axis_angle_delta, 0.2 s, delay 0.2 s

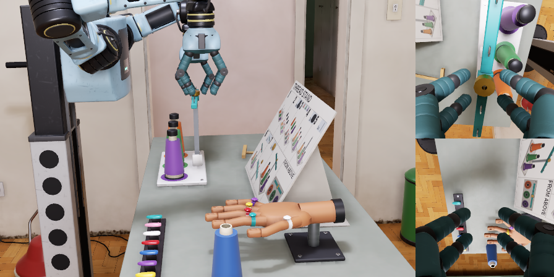R 338 -419 309, 0 0 -100, 100 -2 0, 32, tips 18 -24 131, 19 24 131, -19 24 131, -19 -24 131. L 324 -70 245, 0 0 -100, -100 -7 0, 34, tips 18 25 131, 19 -25 131, -19 -25 131, -19 24 131. Base. Camera 307 -1563 510, 3 96 -27, 100 -4 -3

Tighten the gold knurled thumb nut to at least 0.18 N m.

right position: 0.0 0.0 0.0; gripper: 3.2; thumb: 0.0 0.0 0.0; index: 0.0 0.1 0.0; middle: 0.0 0.1 0.0; ring: 0.0 0.0 0.0
left position: -0.4 -0.2 1.1; rotation: 0.05 0.01 1.00 24.6; gripper: 3.5; thumb: 0.0 0.0 0.0; index: 0.0 0.0 -0.1; middle: 0.0 0.0 0.0; ring: 0.0 0.0 0.0
